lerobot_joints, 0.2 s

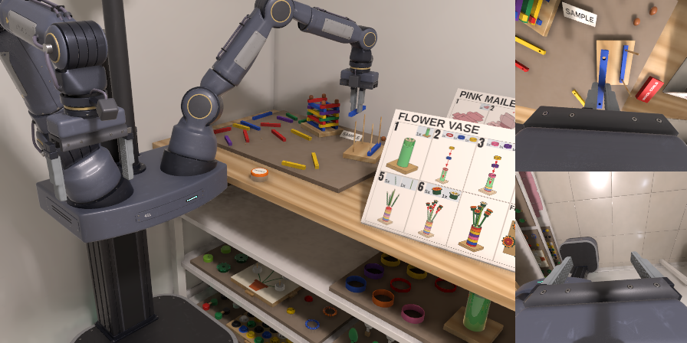R joints 4 10 2 88 -21 82 0, 428 -318 1089, 0 0 -100, 0 -100 0, 110. L joints 41 23 -30 69 3 73 34, 274 665 992, 0 0 -100, 98 19 0, 11. Torso joints 494. Base. Camera 1147 -650 1426, -65 65 -39, 70 71 0
{"right_j1.pos": 4.3, "right_j2.pos": 9.9, "right_j3.pos": 1.7, "right_j4.pos": 87.9, "right_j5.pos": -20.5, "right_j6.pos": 81.9, "right_j7.pos": 0.2, "right_grip.pos": 100, "left_j1.pos": 40.9, "left_j2.pos": 22.8, "left_j3.pos": -29.7, "left_j4.pos": 68.6, "left_j5.pos": 3.2, "left_j6.pos": 72.7, "left_j7.pos": 33.7, "left_grip.pos": 10, "t1.pos": 494.2, "forward.pos": 0.0, "left.pos": 0.0, "turn_left.pos": 0.0}

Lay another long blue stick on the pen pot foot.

{"right_j1.pos": 4.3, "right_j2.pos": 9.8, "right_j3.pos": 1.6, "right_j4.pos": 88.0, "right_j5.pos": -20.5, "right_j6.pos": 81.8, "right_j7.pos": 0.2, "right_grip.pos": 100, "left_j1.pos": 42.1, "left_j2.pos": 24.6, "left_j3.pos": -27.7, "left_j4.pos": 66.5, "left_j5.pos": 2.9, "left_j6.pos": 72.9, "left_j7.pos": 39.4, "left_grip.pos": 8, "t1.pos": 494.7, "forward.pos": 0.0, "left.pos": 0.0, "turn_left.pos": 0.0}
